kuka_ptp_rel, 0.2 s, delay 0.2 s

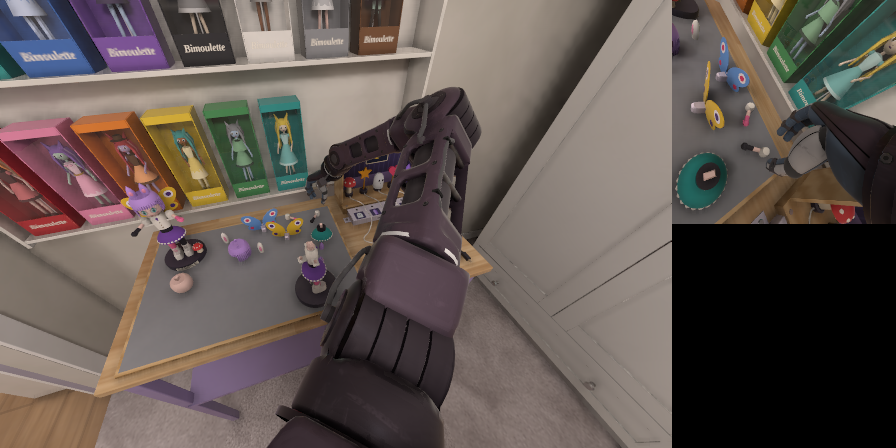R joints 15 111 -53 87 122 -20 -9, 356 -619 909, 0 1 -100, 94 -34 0, 33, tips 13 16 105, 20 62 105, 6 62 105, -8 34 55, -17 33 50. Torso joints 630. Base. Head -68 43. Camera 81 -111 1357, 27 -66 -70, -93 -38 -1

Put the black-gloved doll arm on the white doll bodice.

PTP_REL {A1 0.89, A2 -3.13, A3 0.98, A4 -2.99, A5 -2.29, A6 -1.66, A7 0.01}
GRIP(33.3)
